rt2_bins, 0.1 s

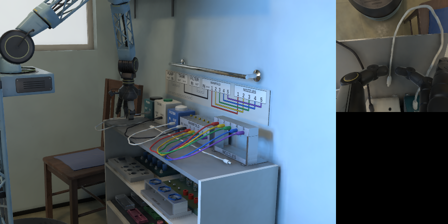R 594 68 36, 0 2 -100, 20 98 2, 14, tips 0 -20 158, 30 121 160, 0 17 160, -30 123 159. Camera -270 -1702 491, 52 83 -21, 85 -53 0

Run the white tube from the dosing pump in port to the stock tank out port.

0 128 128 128 128 128 128 232 128 128 128 128 128 128 128 128 128 128 128 128
